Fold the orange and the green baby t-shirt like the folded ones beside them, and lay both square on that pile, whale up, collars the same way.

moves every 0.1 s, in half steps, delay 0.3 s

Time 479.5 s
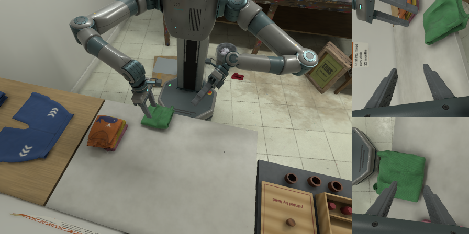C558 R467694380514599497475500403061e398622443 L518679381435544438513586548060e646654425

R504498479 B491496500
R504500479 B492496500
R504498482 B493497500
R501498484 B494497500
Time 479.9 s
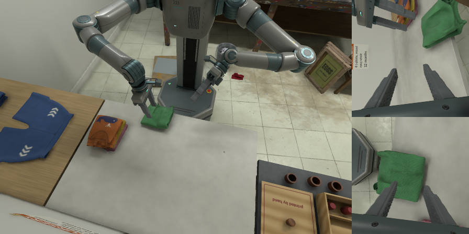C558 R467694381514599496475500403061e400622446 L517679385435544438513587548060e645654429

R502498486 B494497500
R502498489 B495498500
R501498492 B496499500
R500498493 B497498500
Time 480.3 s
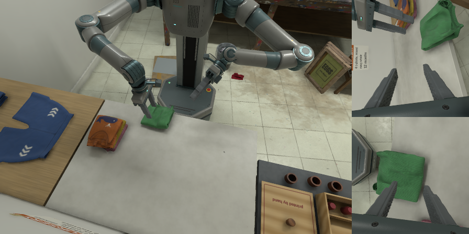C558 R467694380514599496475500403061e402623447 L517679388435544438513587548060e645654432

R501498494 B497498500
hold
R500498500
hold
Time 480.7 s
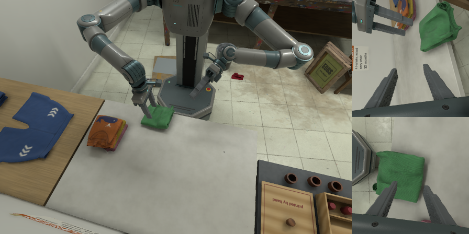C558 R467694380513599496475500403061e403623448 L516679390435544438513587548060e645654434

hold
hold
hold
R496496505497500500500 L496498505
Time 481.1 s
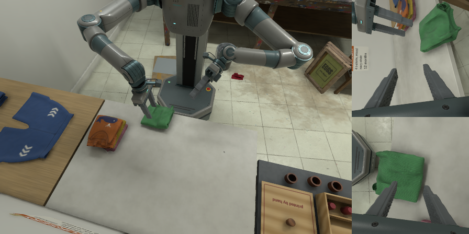C558 R467694380514599496475500403061e404623448 L516679390435544438513586548060e644654434

R496494508494500499505 L494500505500500500505
R494490512490498500500 L489502506
R491488517484498499506 L486502508500502500508
R486484521480496500500 L481504512
